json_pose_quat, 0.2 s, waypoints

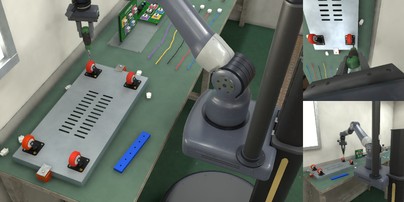R 663 -115 176, 0 0 -100, 96 29 0, 32. Base. Camera -57 944 1049, 27 -66 -70, -92 -39 0
{"arm": {"position": [0.663, -0.115, 0.176], "rotation": [0.001, -0.595, -0.803, 0.001], "gripper": 0.032}, "base": [0.000, 0.000, 0.000]}

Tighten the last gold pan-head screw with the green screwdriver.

{"arm": {"rotation": [0.002, -0.581, -0.814, 0.001], "gripper": 0.021}}
